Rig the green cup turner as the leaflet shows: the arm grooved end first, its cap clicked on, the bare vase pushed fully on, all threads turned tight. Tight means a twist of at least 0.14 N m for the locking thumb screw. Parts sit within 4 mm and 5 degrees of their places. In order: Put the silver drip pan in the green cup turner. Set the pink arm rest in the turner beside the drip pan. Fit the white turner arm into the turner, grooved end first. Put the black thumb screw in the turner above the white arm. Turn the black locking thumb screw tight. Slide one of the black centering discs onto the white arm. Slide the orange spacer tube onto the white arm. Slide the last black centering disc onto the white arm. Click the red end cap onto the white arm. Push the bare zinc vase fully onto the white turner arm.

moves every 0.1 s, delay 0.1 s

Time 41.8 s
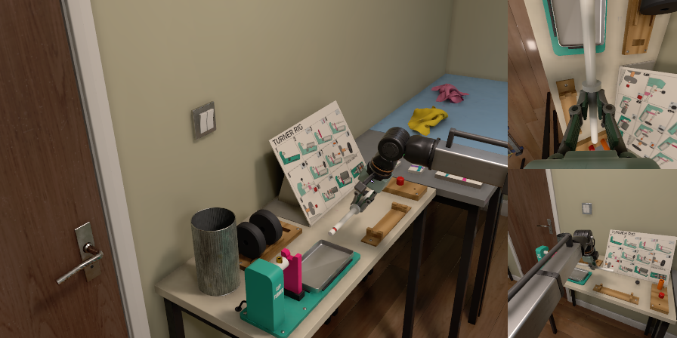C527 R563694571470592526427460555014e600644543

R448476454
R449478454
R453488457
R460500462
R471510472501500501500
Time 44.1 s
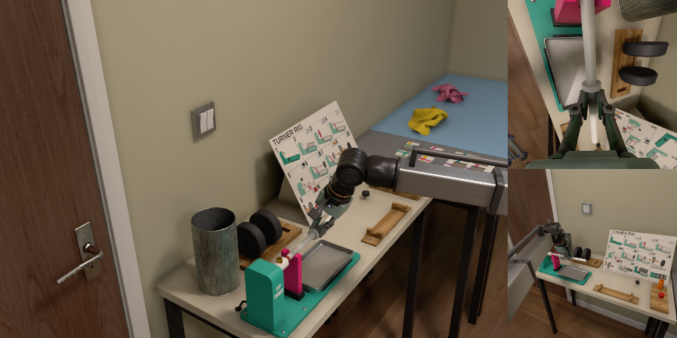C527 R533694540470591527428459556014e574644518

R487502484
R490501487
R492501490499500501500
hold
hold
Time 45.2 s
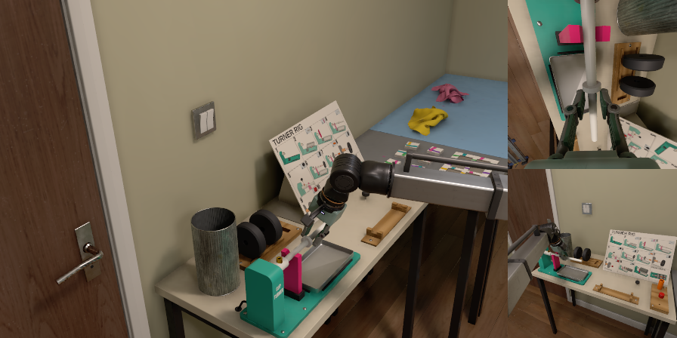C527 R529694535469591526428459556041e570645514

hold
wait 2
R504489498
R510479498499501500500
R521474509498504500500
R531477525497508500500
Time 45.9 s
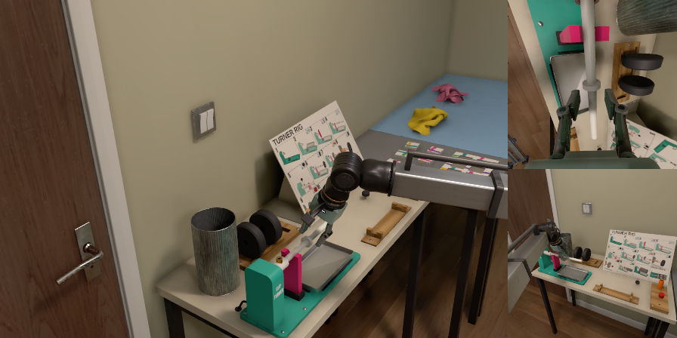C527 R530691535469591526428460557042e573641514

R538487542496512500500
R540495552495514499500
R540501557494515499500
R539505560494516499500
R539507561494516499500
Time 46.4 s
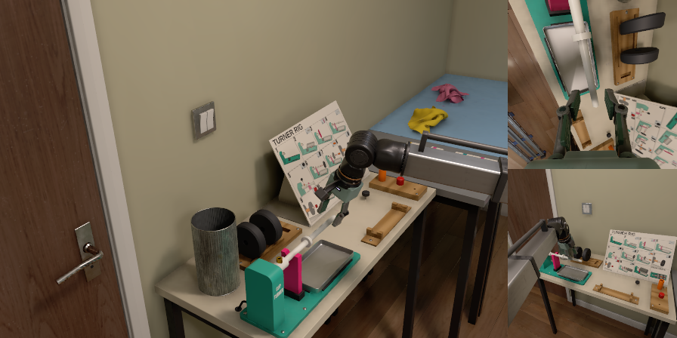C527 R545687552474593525439464570042e584637531

R538508561494516498500
R537509562494516498500
R535510562494516498500
R534511563493516498500
R533512563493515497500
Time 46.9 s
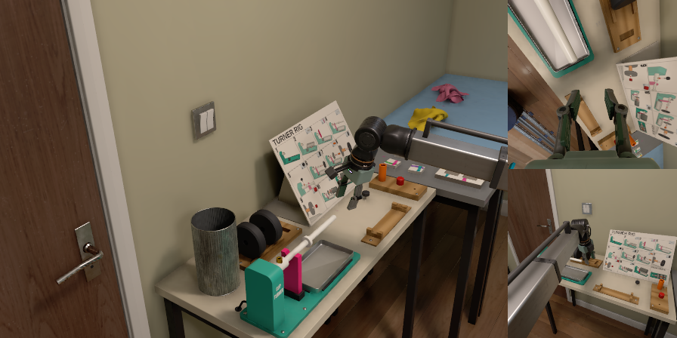C527 R560690576481596522455472585042e593639555

R532514563493515497500
R530515564493515496500
R529516564493516496500
R527517564492516496500
R526518564492516496500
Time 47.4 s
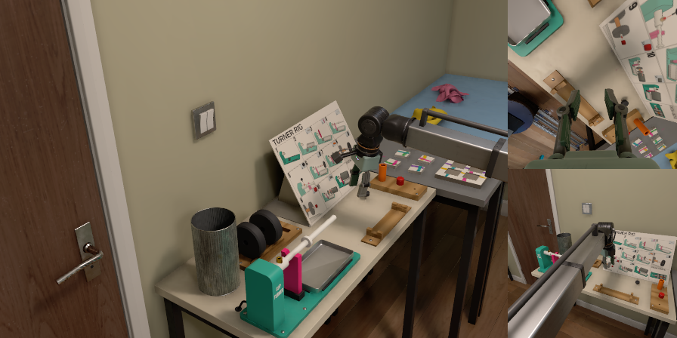C527 R572696602489598515474483595042e598643581

R526519565492515496500
R525520565492515496500
R524520564492515496500
R521523558492514496500
R517526549493511496500
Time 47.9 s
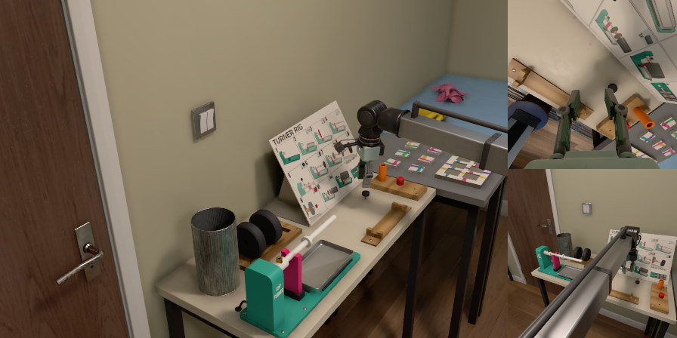C527 R582704628497600505494495600042e602649610

R511527533495507497500
R506524518498504498500
R503516508
hold
R500504501
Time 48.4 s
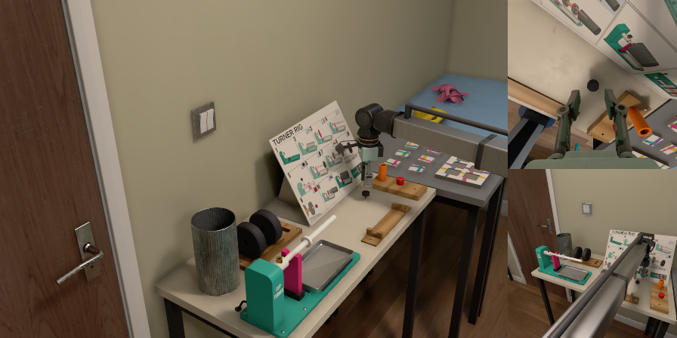C527 R585713638500600500502500600042e602657621

hold
hold
hold
hold
R500510499
R500520499
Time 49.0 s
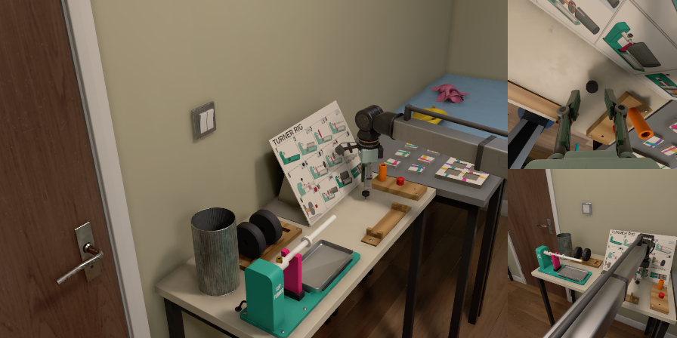C527 R585714639500600500502500600042e602657620

R500526499
R500524500
R500516500
R500509500
hold
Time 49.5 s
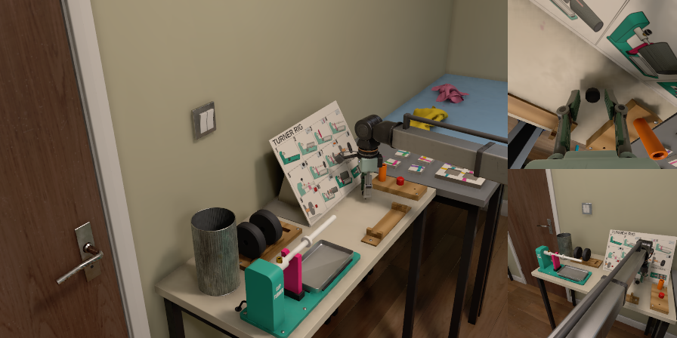C527 R585722638500600500502500600042e602665620

hold
hold
R500500500500500501476
hold
hold
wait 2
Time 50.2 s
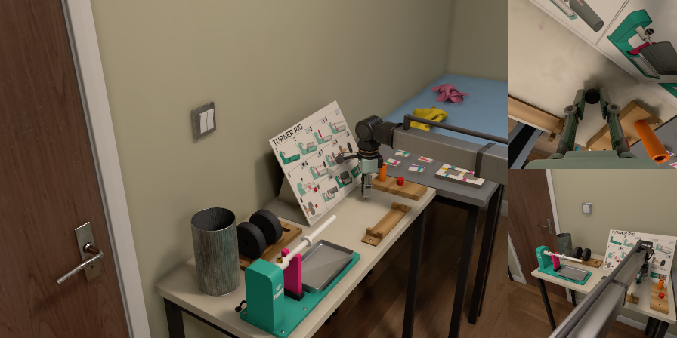C527 R585722638499600500502500600025e603665620

R499498500
R499488499
R498476497500500500490
R491466486502499502500
R482463472503498503500
R471466458505496505500
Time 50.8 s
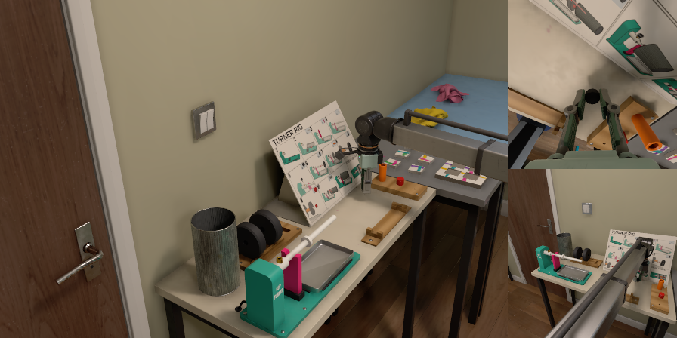C527 R584715636498600501502499600024e602657616

R465471449505495506500
R462476444505495507500
R461478442505495507500
R460479442505495507500
R460479441505494507500
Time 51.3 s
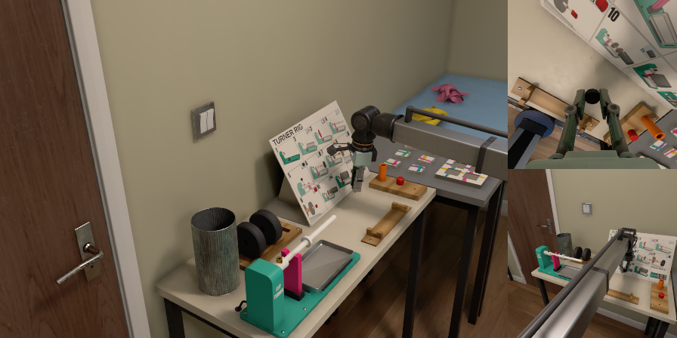C527 R570704616490599508496492600024e594648593

R460480441504494506500
R461479441504495506500
R462480441503495505500
R462481441502495504500
R462481440501494503500
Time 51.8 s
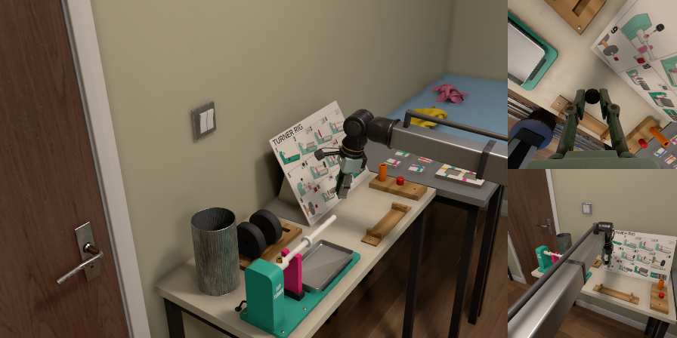C527 R554696592482598512490486598024e585642570

R462481439500494502500
R462481439499494501500
R463482439499495500500
R463483439499495499500
R464484439498495499500
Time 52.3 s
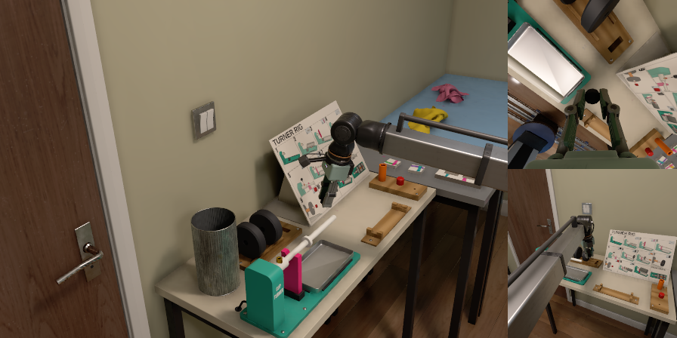C527 R539688568479597511482485597024e572636549

R464484438498494498500
R464484438497494496500
R464484438497494495500
R465485437497494493500
R465486437497495493500
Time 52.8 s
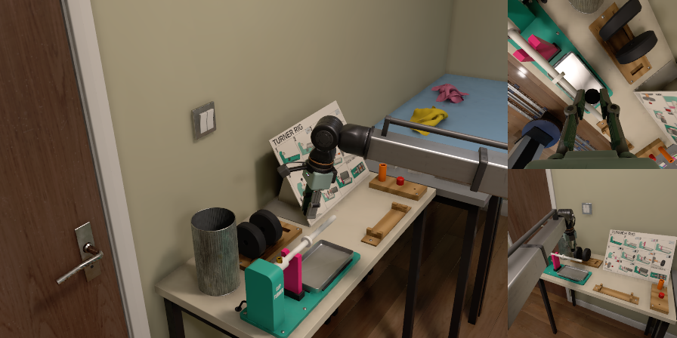C527 R525682543483598507474489596024e557629530

R466486437497494492500
R466486437497495491500
R466487438497495491500
R469495443497495491500
R473505451497495493500
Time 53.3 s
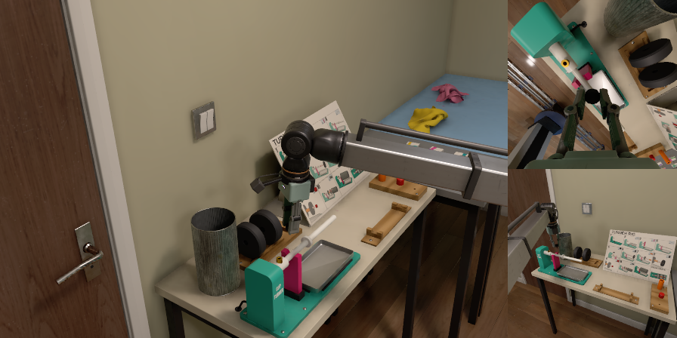C527 R512676518494600502467496594024e537624510

R483515467498497495500
R491519482
R497515493
hold
hold
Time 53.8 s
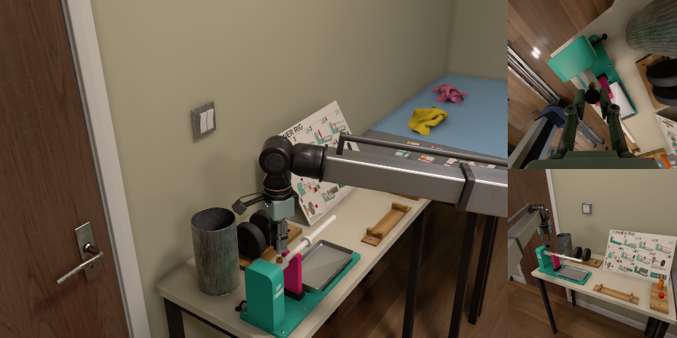C527 R506681508499600500463500593024e531628504

R500501500
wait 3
R500501500
R501503501500500499500
R501505501
R501507501
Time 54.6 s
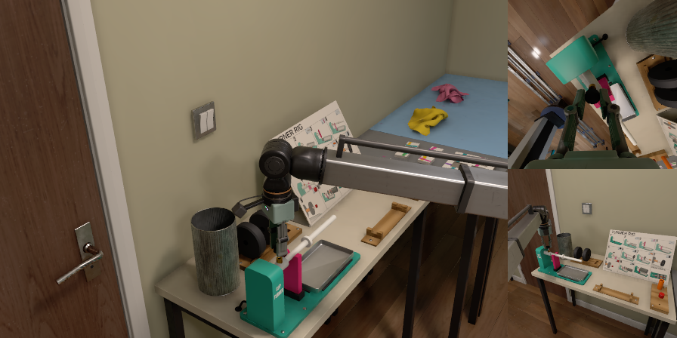C527 R506683508500600500463500593024e531629504

R501507500
R500507500
R500508500
R500501500
hold
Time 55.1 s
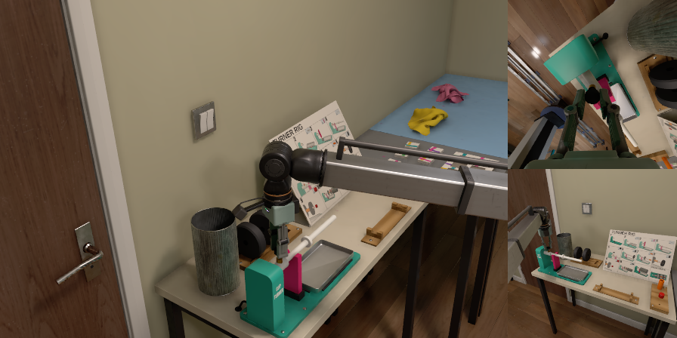C527 R506684508500600500463500593024e530631504

hold
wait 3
R500499500
R500500500
R500501499
R500503499
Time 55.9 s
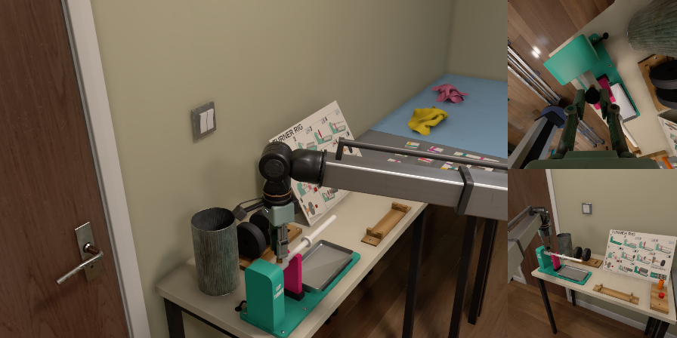C527 R506684508500600500463500593024e531630504

R500504499
R500505499
R500505500
R500505500
hold
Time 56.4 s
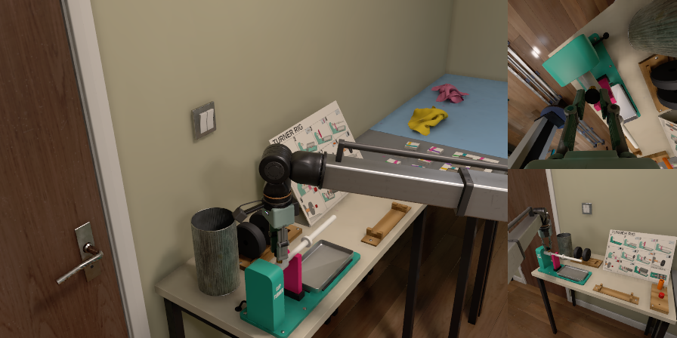C527 R506685508500600500463500593024e531632504

hold
hold
R500500500500501500504
R500500500500508500500
R500500500500518500500
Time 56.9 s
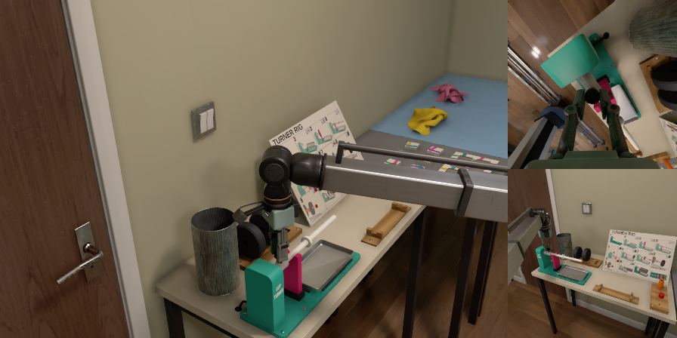C527 R506686508500600500465500594024e531632504

R500500500500536500500
R500500500500553500500
R500500500500565500500
R500500500500570500500
R500500500500571500500
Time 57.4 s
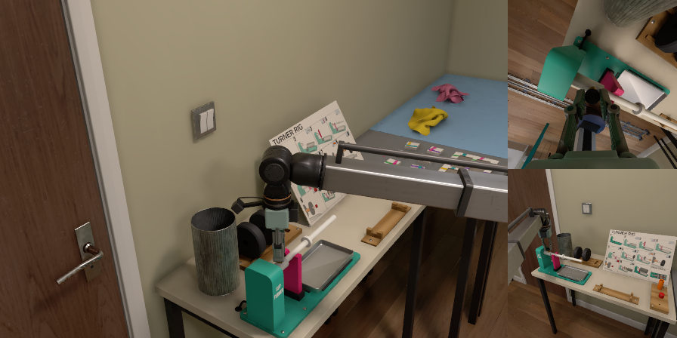C527 R506686508500600500531500595024e531632504

R500500499500572500500
R500500499500572500500
R500500499500573500500
R500500500500572500500
R500500500500572500500
